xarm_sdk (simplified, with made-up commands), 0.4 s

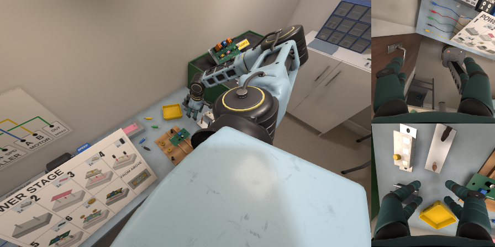R 288 -513 873, 4 -3 -100, -3 100 -3, 45, tips 19 -31 131, 19 31 131, -19 31 131, -19 -31 131. L 411 410 1269, 0 0 -100, 0 -100 0, 112, tips 19 66 131, 19 -66 131, -19 -66 131, -19 66 131. Base. Head -60 56. Camera 88 -62 1493, 28 -49 -83, -86 -50 0
right.set_servo_cartesian([287.5, -512.5, 872.6, -178.1, 2.1, -178.4])
right.set_gripper_position(343)
right.move_thumb(18.6, -30.8, 131.1)
right.move_index(18.6, 30.6, 131.2)
right.move_middle(-18.6, 30.7, 131.4)
right.move_ring(-18.6, -30.8, 131.3)
left.set_servo_cartesian([411.4, 409.5, 1268.7, 180.0, 0.1, 0.0])
left.set_gripper_position(850)
left.move_thumb(18.6, 66.1, 131.0)
left.move_index(18.6, -66.1, 131.0)
left.move_middle(-18.6, -66.1, 131.0)
left.move_ring(-18.6, 66.1, 131.0)
base.move(0.0, 0.0, 0.0)
head.move(-59.9, 55.8)

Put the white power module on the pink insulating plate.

right.set_servo_cartesian([224.0, -573.3, 855.2, -178.9, 0.0, -193.2])
right.set_gripper_position(348)
right.move_thumb(18.6, -31.0, 131.2)
right.move_index(18.6, 31.6, 131.3)
right.move_middle(-18.6, 31.5, 131.5)
right.move_ring(-18.6, -31.7, 131.6)
left.set_servo_cartesian([411.5, 410.2, 1268.6, 179.9, 0.1, 0.0])
